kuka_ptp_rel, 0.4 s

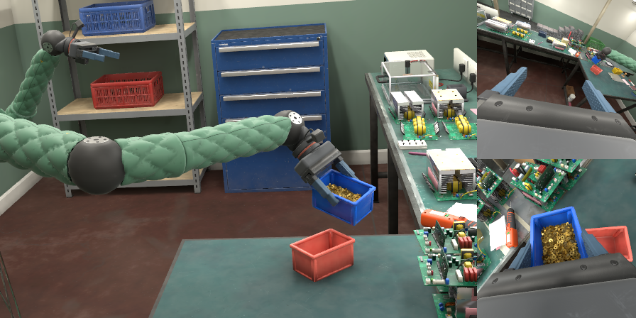R joints 73 81 -77 83 -139 77 97, 737 -944 171, 20 -70 -68, -98 -11 -17, 82. L joints 47 37 -23 132 -115 65 19, 683 79 417, 57 -78 -26, -79 -61 11, 110. Torso joints 593. Camera -328 -1942 761, 57 76 -32, 78 -62 -8

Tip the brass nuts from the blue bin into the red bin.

R: PTP_REL {A1 -2.24, A2 8.57, A3 0.35, A4 10.44, A5 7.72, A6 -12.04, A7 -5.33}
R: GRIP(71.9)
L: PTP_REL {A1 -0.08, A2 0.06, A3 0.06, A4 -0.04, A5 0.07, A6 -0.07, A7 -0.07}
